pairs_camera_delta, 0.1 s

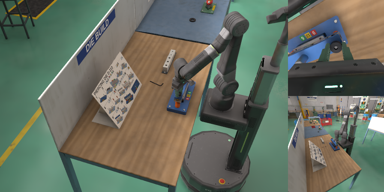R 218 -16 1883, 2 69 72, -62 57 -53, 31. Base. Camera 1493, -2 -70 -72

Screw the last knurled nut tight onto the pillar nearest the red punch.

position x=+0 y=+1 z=+1 rotation rx=+0.9 ry=+18.6 rz=+19.6 grip=-31 | base forward=+0 left=+0 turn_left=+0.0
